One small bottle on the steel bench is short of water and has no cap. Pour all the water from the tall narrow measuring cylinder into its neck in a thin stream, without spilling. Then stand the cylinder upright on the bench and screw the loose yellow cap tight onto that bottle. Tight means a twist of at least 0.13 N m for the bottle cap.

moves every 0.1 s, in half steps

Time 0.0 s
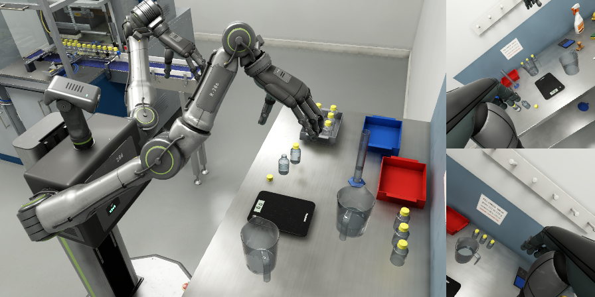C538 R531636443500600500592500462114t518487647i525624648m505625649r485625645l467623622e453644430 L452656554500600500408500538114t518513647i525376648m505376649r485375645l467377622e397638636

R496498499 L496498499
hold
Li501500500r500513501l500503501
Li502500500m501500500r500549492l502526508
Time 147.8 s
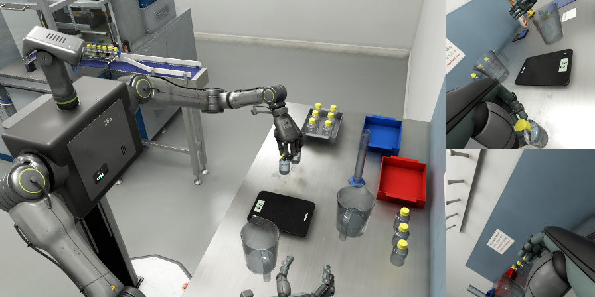C538 R539717395539500592592500461077t518508648i525603649m505604649r485604645l467606630e414738380 L542745543500600500462500593016t518461648i525427649m504427649r485432645l468430630e469719613

Lt502474491i499515495m501511496
Lt501489497i499506498m501505498
Lt500501500i500499500m500499500
Lr500499500l500499500
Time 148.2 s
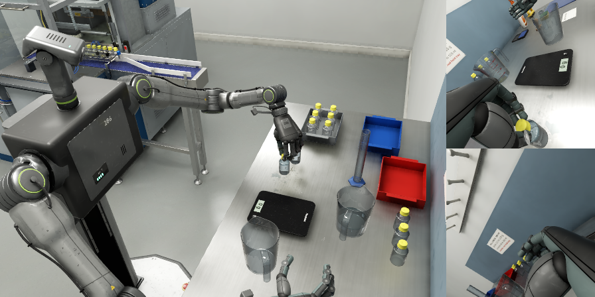C538 R539717395539500592592500461077t518508648i525603649m505604649r485604645l467606630e414738380 L542745543500600500462500593018t518463648i525427649m505427649r485432645l468430630e469719613

Li500499500m500499500r500498500l500498500
Lt500500499i500499500m500499500r500498500l500498500
Lt500501500i500498500m500498500r500497500l500497500
Lt500506500i500493500m500493500r500493500l500493500
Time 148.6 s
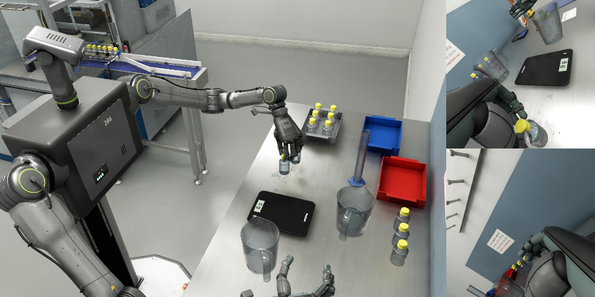C538 R539717395539500592592500461077t518508648i525603649m505604649r485604645l467606630e414738380 L542745543500600500462500593022t518464648i526425649m504425649r485429645l468427630e469719613

Lt500509500i500491500m500490500r500489500l501490500
Lt500506500i500494500m500494500r500490500l500490500
Li499499500
hold
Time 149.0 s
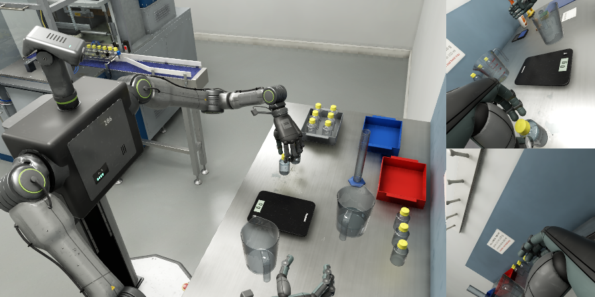C538 R539717395539500592592500461077t518508648i525603649m505604649r485604645l467606630e414738380 L542745543500600500462500593037t517472648i525417649m504417649r485418645l468416630e469719613

Li500500501r500498500l500498500
L498494499
L498488499t500501500i500498500m500499500r500498500l500498500
L498476499t500502500i500498499m500498500r500498500l500497500
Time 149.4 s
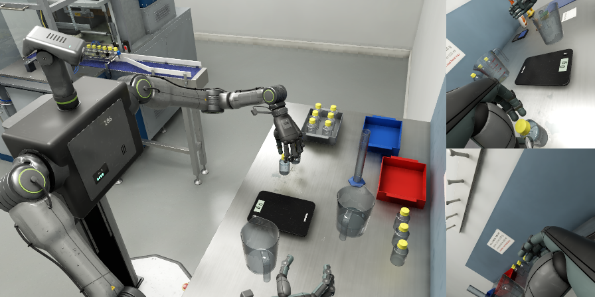C538 R539717395539500592592500461077t518508648i525603649m505604649r485604645l467606630e414738380 L542745543500600500462500593037t517472648i525417649m504417649r485416645l468414630e469719613

L498466499t500501500i500499499m500499500r500499500l500499500
L498448499t501504500i500497500m500496500r500497500l500497500
L498432499t501502500i500498500m500498500r500499500l500499500
L498412499t500505500i500495500m500496500r500496500l500496500
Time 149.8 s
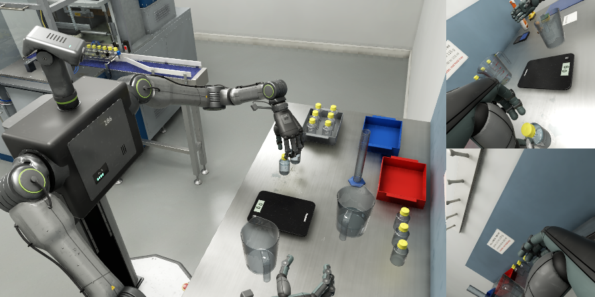C538 R539717395539500592592500461077t518508648i525603649m505604649r485604645l467606630e414738380 L542738543500600500462500593044t518475648i525414649m504413649r485413645l468411630e472714614

L496398499t500502500i500498500m500499500r500498500l500498500
L496390501t500504500i500496500m500496500r500496500l500495500
L496392499t500501500i500499500m500498500r500499500l500498500
L496410499t500503500i500497500m500497500r500497500l500497500
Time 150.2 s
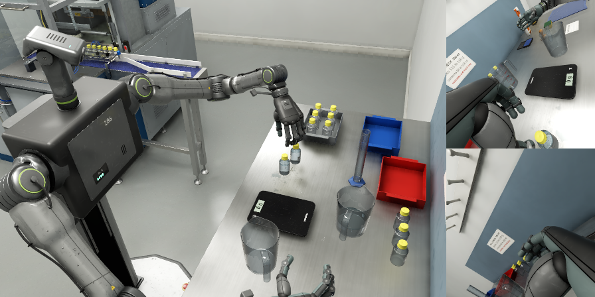C538 R539717395539500592592500461077t518508648i525603649m505604649r485604645l467606630e414738380 L542721543500600500462500593051t518478648i525410649m504410649r485409645l467406630e476703617

L498434499
L498460499
hold
hold
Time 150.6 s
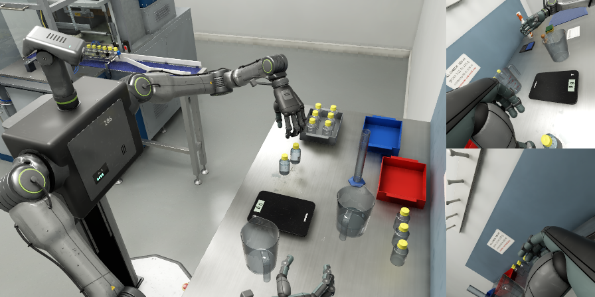C538 R539717395539500592592500461077t518508648i525603649m505604649r485604645l467606630e414738380 L542713543500600500462500593054t518480648i525408649m504408649r485407645l467405630e479698617

hold
hold
hold
hold
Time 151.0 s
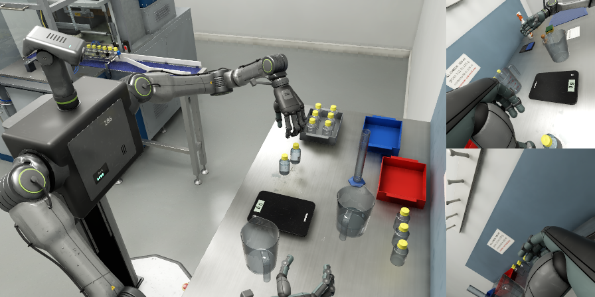C538 R539717395539500592592500461077t518508648i525603649m505604649r485604645l467606630e414738380 L542713543500600500462500593055t518480648i525408649m504408649r485407645l467405630e479698617

hold
hold
hold
hold
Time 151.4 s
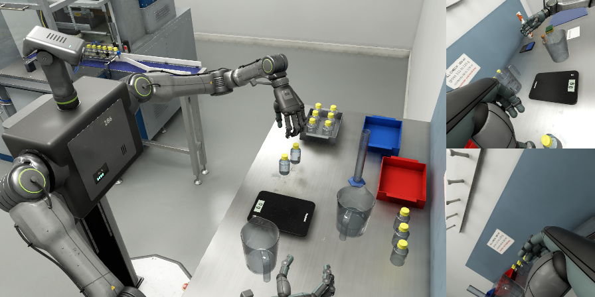C538 R539717395539500592592500461077t518508648i525603649m505604649r485604645l467606630e414738380 L542713543500600500462500593055t518480648i525408649m504408649r485407645l467405630e479698617

hold
hold
hold
hold
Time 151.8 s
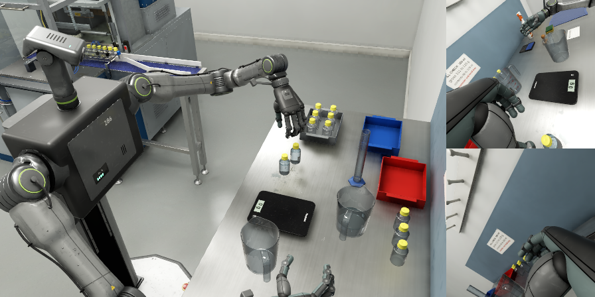C538 R539717395539500592592500461077t518508648i525603649m505604649r485604645l467606630e414738380 L542713543500600500462500593055t518480648i525408649m504408649r485407645l467405630e479698617

hold
hold
hold
hold
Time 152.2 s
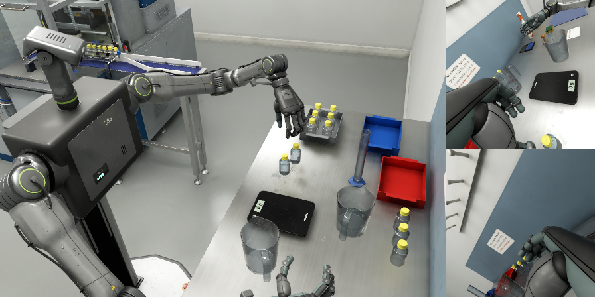C538 R539717395539500592592500461077t518508648i525603649m505604649r485604645l467606630e414738380 L542713543500600500462500593055t518480648i525408649m504408649r485407645l467405630e479698617

hold
hold
hold
hold
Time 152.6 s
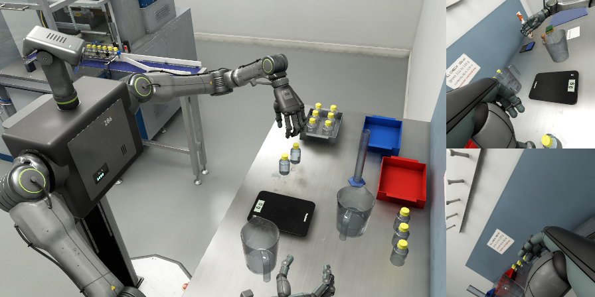C538 R539717395539500592592500461077t518508648i525603649m505604649r485604645l467606630e414738380 L542713543500600500462500593055t518480648i525408649m504408649r485407645l467405630e479698617

hold
hold
hold
hold
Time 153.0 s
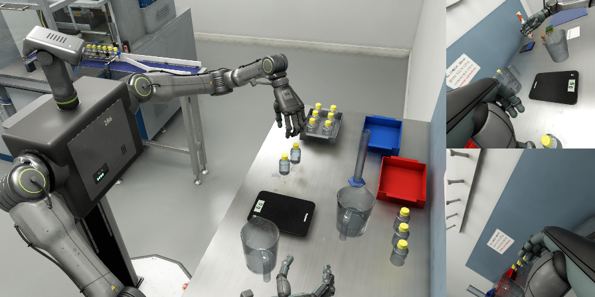C538 R539717395539500592592500461077t518508648i525603649m505604649r485604645l467606630e414738380 L542713543500600500462500593055t518480648i525408649m504408649r485407645l467405630e479698617

hold
hold
hold
hold
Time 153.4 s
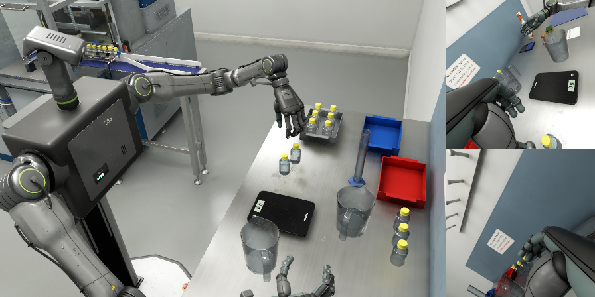C538 R539717395539500592592500461077t518508648i525603649m505604649r485604645l467606630e414738380 L542713543500600500462500593055t518480648i525408649m504408649r485407645l467405630e479698617

hold
hold
hold
hold
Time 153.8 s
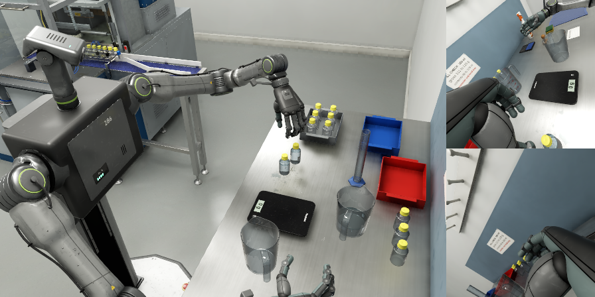C538 R539717395539500592592500461077t518508648i525603649m505604649r485604645l467606630e414738380 L542713543500600500462500593055t518480648i525408649m504408649r485407645l467405630e479698617

hold
hold
hold
hold
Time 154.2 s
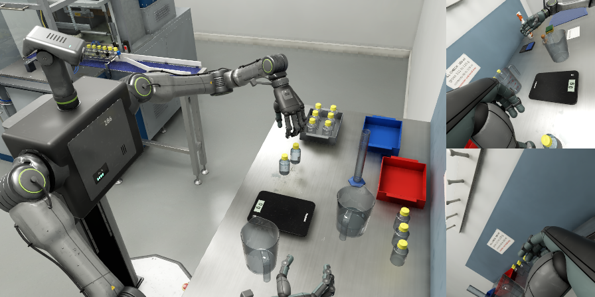C538 R539717395539500592592500461077t518508648i525603649m505604649r485604645l467606630e414738380 L542713543500600500462500593055t518480648i525408649m504408649r485407645l467405630e479698617

hold
hold
hold
hold
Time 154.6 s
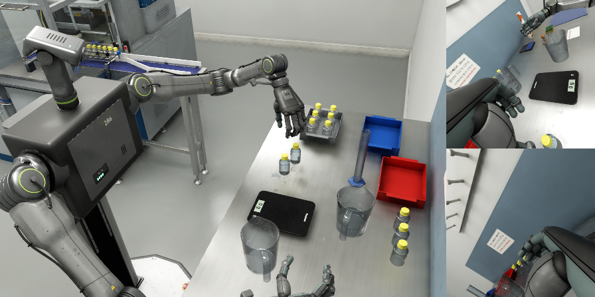C538 R539717395539500592592500461077t518508648i525603649m505604649r485604645l467606630e414738380 L542713543500600500462500593055t518480648i525408649m504408649r485407645l467405630e479698617

done
